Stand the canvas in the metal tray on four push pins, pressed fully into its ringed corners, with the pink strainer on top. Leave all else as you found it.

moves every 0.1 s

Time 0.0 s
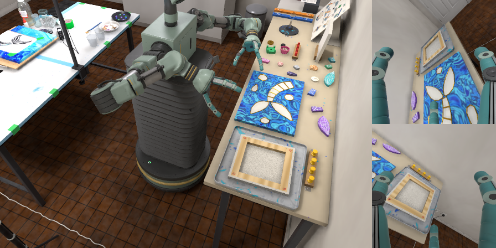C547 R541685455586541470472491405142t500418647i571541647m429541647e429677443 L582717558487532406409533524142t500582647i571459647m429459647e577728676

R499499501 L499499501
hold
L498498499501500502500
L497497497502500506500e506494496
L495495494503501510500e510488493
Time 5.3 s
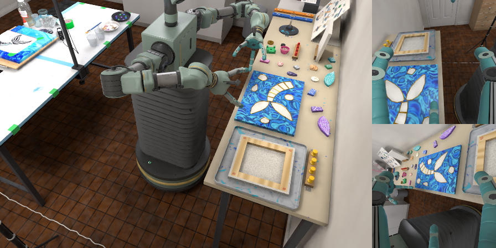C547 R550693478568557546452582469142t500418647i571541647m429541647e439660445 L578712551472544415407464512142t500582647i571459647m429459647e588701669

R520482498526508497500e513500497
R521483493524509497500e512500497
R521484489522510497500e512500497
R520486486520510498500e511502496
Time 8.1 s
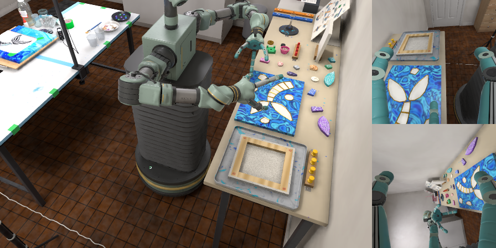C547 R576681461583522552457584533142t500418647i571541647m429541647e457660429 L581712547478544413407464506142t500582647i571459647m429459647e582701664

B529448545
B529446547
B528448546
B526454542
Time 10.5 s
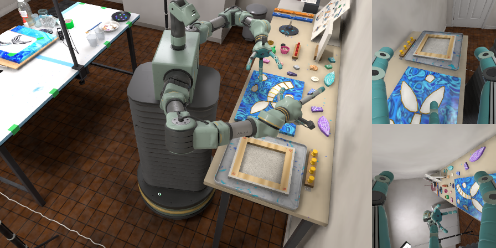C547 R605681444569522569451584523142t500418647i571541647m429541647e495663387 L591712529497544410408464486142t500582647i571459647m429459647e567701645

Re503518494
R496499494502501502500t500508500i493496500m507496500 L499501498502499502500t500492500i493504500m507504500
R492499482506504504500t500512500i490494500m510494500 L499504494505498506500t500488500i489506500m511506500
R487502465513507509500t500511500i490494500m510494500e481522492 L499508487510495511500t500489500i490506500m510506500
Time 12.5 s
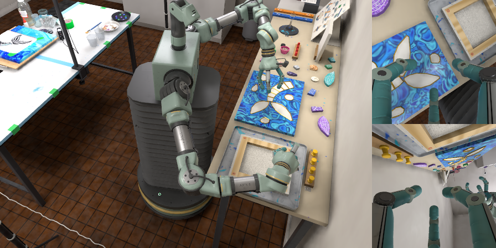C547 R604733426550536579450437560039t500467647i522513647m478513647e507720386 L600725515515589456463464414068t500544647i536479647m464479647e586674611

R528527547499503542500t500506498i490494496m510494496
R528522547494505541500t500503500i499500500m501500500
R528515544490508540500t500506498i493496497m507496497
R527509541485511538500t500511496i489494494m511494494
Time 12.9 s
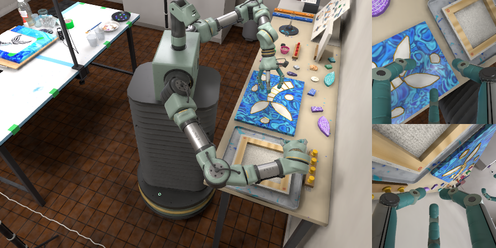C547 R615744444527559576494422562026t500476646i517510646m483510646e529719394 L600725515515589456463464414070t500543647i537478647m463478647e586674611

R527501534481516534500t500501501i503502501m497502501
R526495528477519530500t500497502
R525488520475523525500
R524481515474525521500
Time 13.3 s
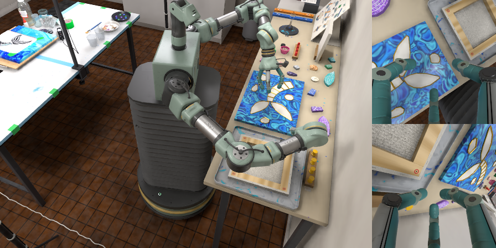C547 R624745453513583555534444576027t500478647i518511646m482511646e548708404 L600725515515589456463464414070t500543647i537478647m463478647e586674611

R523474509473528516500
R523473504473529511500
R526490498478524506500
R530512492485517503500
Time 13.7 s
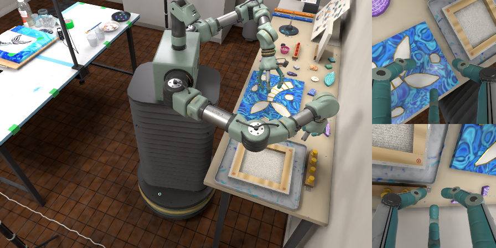C547 R632738454512597523565475572030t500477647i520512647m480512647e560694416 L599725515515588456463464414070t500543647i537478647m463478647e586674611

R533530488490511501500
R533534487493508500500
R522525491
R510513495
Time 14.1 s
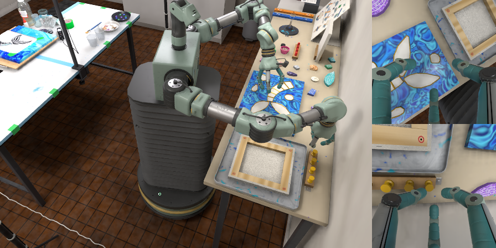C547 R643747450512598513573482566030t500477647i520512647m480512647e567696426 L600725515515589456463464414070t500543647i537478647m463478647e586674611

R502503499499501499500
hold
hold
hold
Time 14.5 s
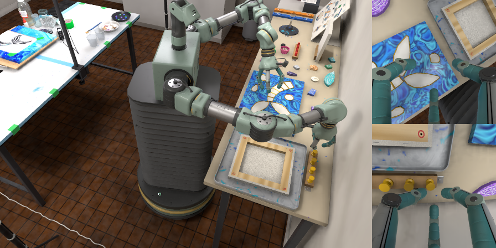C547 R644749449513599512574483566030t500477647i520512647m480512647e568696427 L599725515515588456463464414070t500543647i537478647m463478647e586674611

hold
hold
L499500500
hold
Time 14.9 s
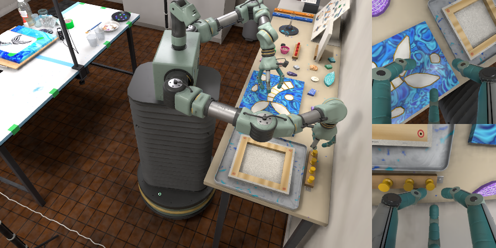C547 R644749449513598512574483566030t500477647i520512647m480512647e568696427 L600725515515588456463464414070t500543647i537478647m463478647e586674611

hold
hold
R499510500
R500521499
R500531498
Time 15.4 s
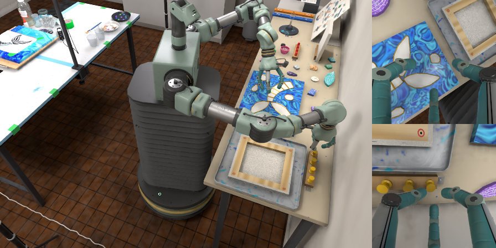C547 R645752449513598512574483566030t500477647i520512647m480512647e568698427 L600725515515588456463464414070t500543647i537478647m463478647e586674611

R500532498
R499528499
R499521500
R499512501
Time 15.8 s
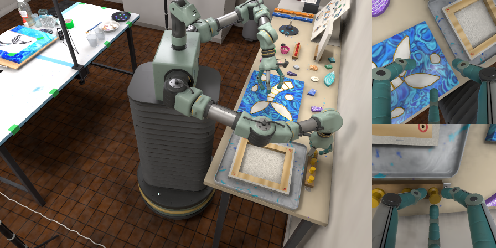C547 R645763448513599512574483566030t500477647i520512647m480512647e568704428 L600725515515588456463464414070t500543647i537478647m463478647e586674611

hold
R498500501
Rt500505500i497498500m503498500
Ri496497500m504497500
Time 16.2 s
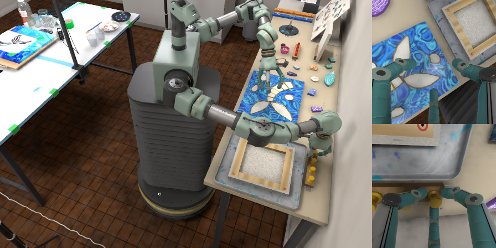C547 R645764449513598512573483566029t500478647i520511647m481511647e568705428 L600725515515588456463464414070t500543647i537478647m463478647e586674611

Rt500505500
Rt500505500i496497500m504497500
Rt500505500i496498500m504498500
Rt500505500i495498500m504498500
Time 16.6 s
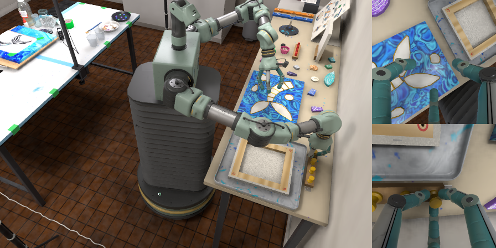C547 R645764449513598512574483566017t500484647i515508647m485508647e568705428 L600725515515588456463464414070t500543647i537478647m463478647e586674611

Rt500505500i495498500m505498500
Rt500505500i495497500m505498500
Rt500505500i499500500m501500500
Rt500505498i494496497m506496497
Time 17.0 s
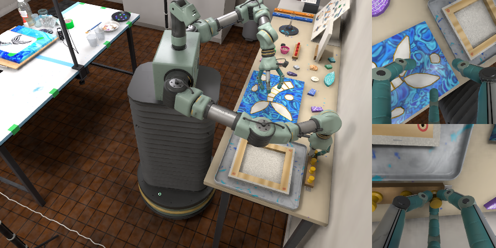C547 R645764449513598512574483566010t500489648i512507648m488507648e568705428 L600725515515588456463464414070t500543647i537478647m463478647e586674611

Rt500513492i482489488m518489488
Rt500521486i471483478m529483478
Rt500524483i469483474m531482474
Rt500523484i470483475m530483475
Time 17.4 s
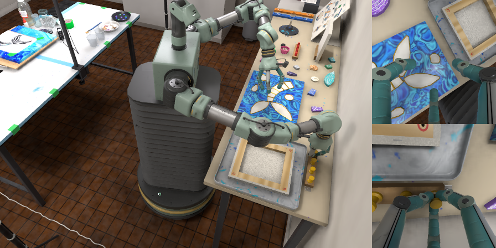C547 R645764448513598512574483566006t500491646i511506646m489506646e568705428 L600725515515588456463464414070t500543647i537478647m463478647e586674611

Rt500522485
hold
hold
R498489501
R496480501
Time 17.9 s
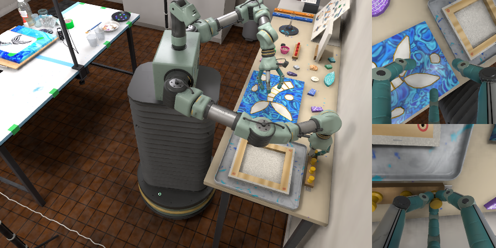C547 R645764449513599512574483566006t500491646i511506646m489506646e568705428 L600725515515588456463464414070t500543647i537478647m463478647e586674611

R485469503499498500500
R473466506499496501500
R466472506498492501500
R466482507498488502500
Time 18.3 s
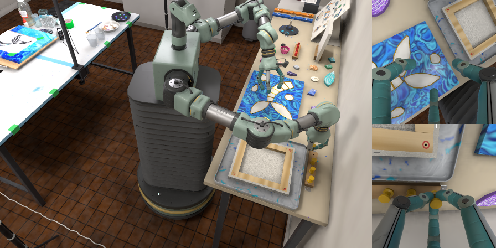C547 R638754450512599511571484569006t500491646i511506646m489506646e564699421 L600725515515588456463464415070t500543647i537478647m463478647e586674611

R467492506497485503500i469484476m530484476
R467497507497483504500
R463500508497484503500
R461502509498487503500
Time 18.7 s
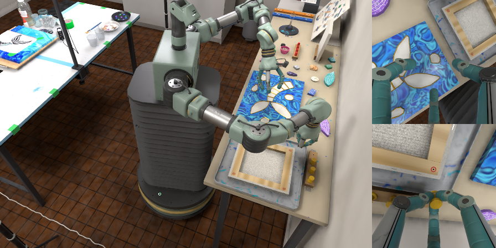C547 R627752452507599509557489581006t500491646i511506646m489506646e559698415 L600725515515588456463464414070t500543647i537478647m463478647e586674611

R470506506499492502500
R483509504
hold
Rt500516490i475485479m526486479
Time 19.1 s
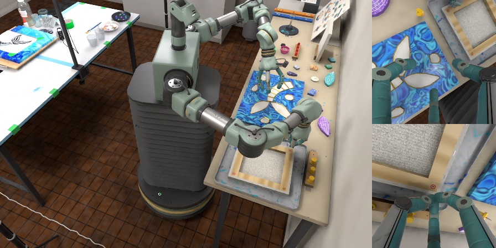C547 R620755453505600508552490585000t500497642i506504644m493504644e556699412 L599725515515588456463464414070t500543647i537478647m463478647e586674611

Rt500515490i475485478
Rt500496505i499499502m501500502
Ri499499502
R499499500t500498504m502499502
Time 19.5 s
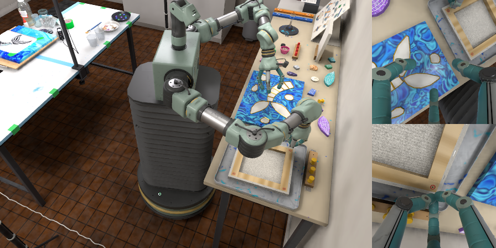C547 R620755454505600509552490585001t500495645i509504647m491504647e556699412 L600725515515588456463464414070t500543647i537478647m463478647e586674611

R499499500t500501501i495498499m505498499
Rt500503498i493497496m507497496
R499498501t500503498i492496496m507496496
Rt500503498
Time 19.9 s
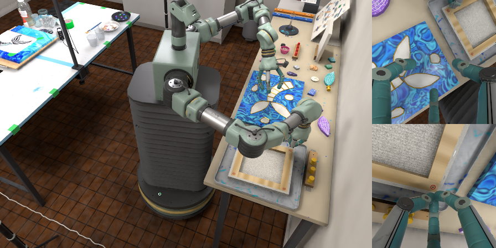C547 R620755453505600509552490585000t500495646i508504647m492504647e556699412 L600725515515588456463464414070t500543647i537478647m463478647e586674611

hold
hold
hold
Ri493497497m506497497
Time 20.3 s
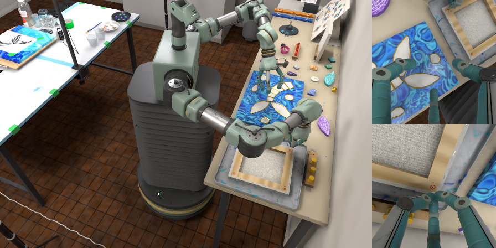C547 R620755454505600509552490585000t500495646i508504648m492504647e557699412 L600725515515588456463464414070t500543647i537478647m463478647e586674611

hold
hold
Rt500502499
Rm506498497
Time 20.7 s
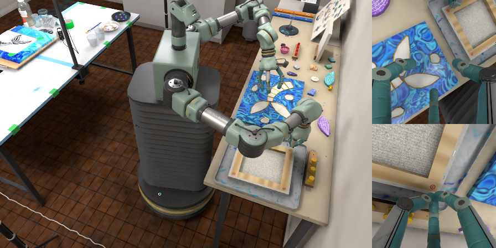C547 R620755454505600509552490585000t500495646i508504648m492504647e557699412 L600725515515588456463464414070t500543647i537478647m463478647e586674611

Ri494497497
hold
hold
Ri494498497
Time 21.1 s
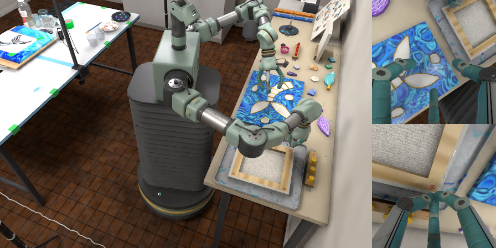C547 R620755454505600509552490585000t500495646i508504648m492504647e557699412 L600725515515588456463464414070t500543647i537478647m463478647e586674611

Rm505498497
hold
Rt500502499
hold
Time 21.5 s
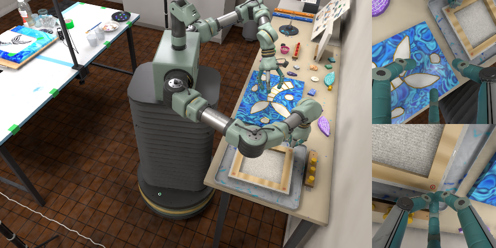C547 R620755454505600509552490585000t500495646i507504648m492505647e557699412 L600725515515588456463464414070t500543647i537478647m463478647e586674611

hold
Rt500501498
Ri495498496 B501502500
Rt500501499i495498497 B502508500
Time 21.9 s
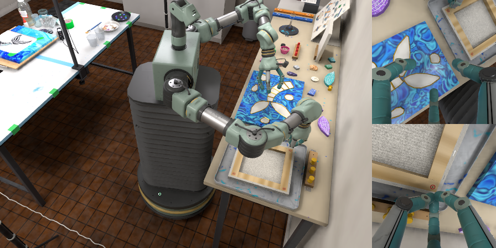C547 R620755454505600509552490585000t500494645i507504647m492504647e557699412 L600725515515589456463464414070t500543647i537478647m463478647e586674611

B504515500
B506523501
Ri495499497 B508530502
B510536501
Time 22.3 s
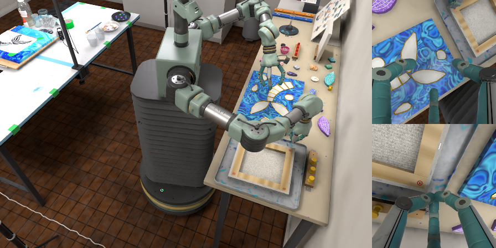C547 R624755463505600509551490585000t500494645i508504647m493504647e561699421 L603725524516589456463464414070t500543647i537478647m463478647e590674621

B511542501
B512548502
Rt500501499 B514553502
B516557502
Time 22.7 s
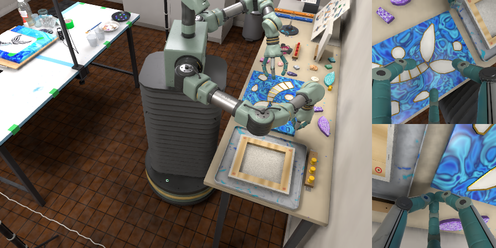C547 R631755479505600509551490585000t500494645i508505647m493504647e569699440 L610725541516589456463464414070t500543647i537478647m463478647e598674640

B517562502
B517565502
B518567502
B518569503
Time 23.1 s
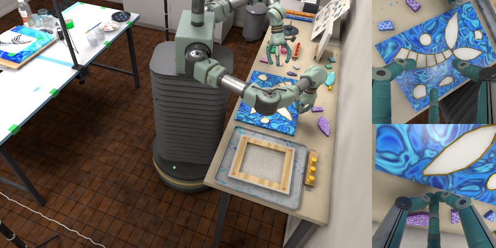C547 R644755510504600509551490586000t500494645i507505647m493504647e581699467 L623725571516589456464464414070t500543647i537478647m463478647e608674667

B518570503
B518570502
B519569502
Rm504499498 B519568503
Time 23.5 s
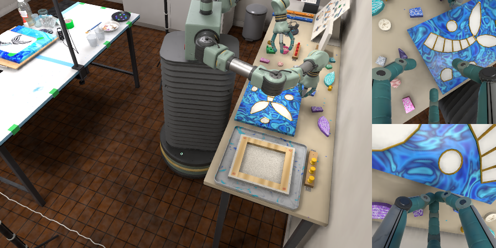C547 R654755536504600509550490586000t500494645i507505647m493504647e594699497 L633725597516588456464464414070t500543647i537478647m463478647e619674697

R499499500 B518566503
B516563502
B515559502
B515555502
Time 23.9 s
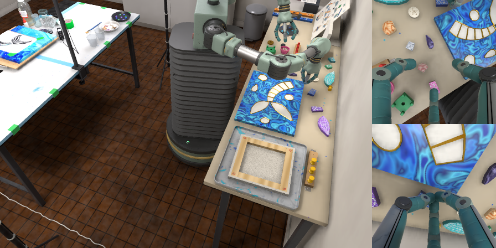C547 R667755568504600508549491586000t500494645i507505647m492505647e605699523 L645725628516588456465464414070t500543647i537478647m463478647e629674724

B514550502
B512545501
B510539501
B509532501
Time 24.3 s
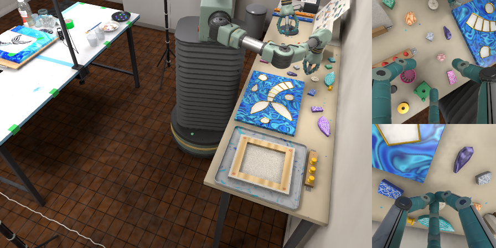C547 R675755587504600508549491587000t500494645i507505647m492505647e613699543 L653725648517588456466464413070t500543647i537478647m463478647e636674743

B507525501
B505519501
B503511500
hold
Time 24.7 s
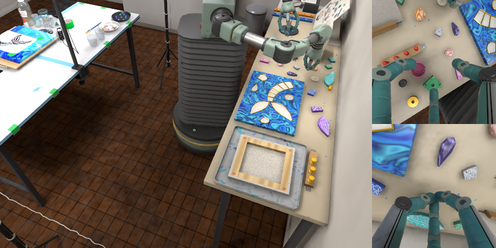C547 R678755596504600508549491587000t500494645i507505647m492505647e616699551 L656725657517588456466464413070t500543647i537478647m463478647e640674751

hold
hold
hold
hold
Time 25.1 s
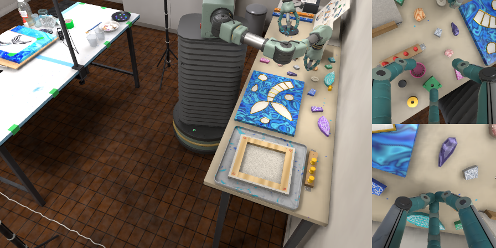C547 R678755595504600509549490587000t500494645i507505647m492505647e617699551 L656725655517589457466464413070t500543647i537478647m463478647e640674751

R500499501500501500500
R503499496503506502500t500498500i498500498m502500498
R507499491507511504500t500489501i506505500m494504500
R511499487510515506500t500480501i514509500m486509500
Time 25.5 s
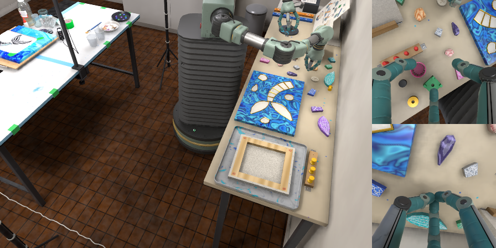C547 R679755595503599510552489585001t500493645i508505646m492505646e617700551 L656725656517588457466464413070t500543647i537478647m463478647e640674752

R512499487511517506500t500481501i516509501m485509501
R512499487511517506500i512506501
R511499487511518505500t500496500
R511499487512517504500i502501500m498501500
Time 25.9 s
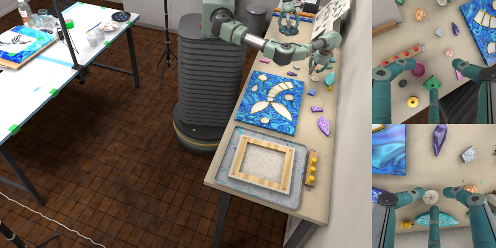C547 R683755590499597523568484571036t500473646i522513647m478513647e617702552 L656725656517589457466464413070t500543647i537478647m463478647e640674752

R511500486512517504500
R511500486512517503500i499500500m500499500
R511499487512518502500t500501501i499499500
R511500487512518501500
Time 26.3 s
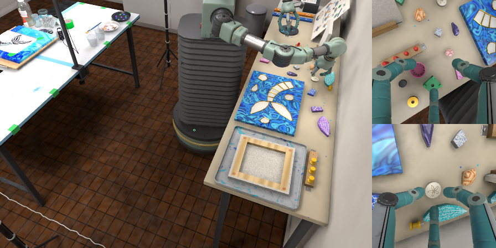C547 R688756586501593537582479553037t500473646i523514647m477514647e617705552 L656725656517588457466464413070t500543647i537478647m463478647e640674752

R511500487512517501500m501499500
R511499487513517500500t500501500
R510499487513517499500
R510499487512518498500
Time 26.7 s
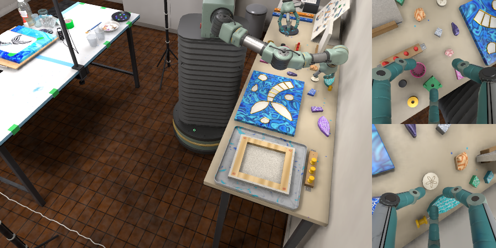C547 R693756581510586551592473528035t500474647i522513647m478513647e616708551 L656725656517588457466464413070t500543647i537478647m463478647e640674752

R510500487512518497500
R510500487512517497500
R510500488512517496500
R510500489512517495500
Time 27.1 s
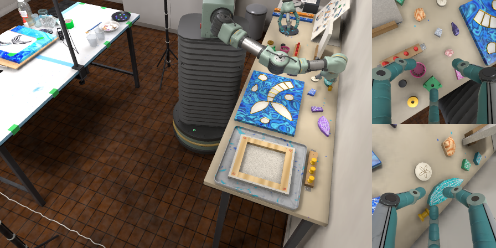C547 R697756576524577559594467504035t500474647i522513647m478512647e612713548 L656725656517588457466464413070t500543647i537478647m463478647e640674752

R510500489512517494500
R510500488511518494500
R509500488511518493500
R509499488510518493500
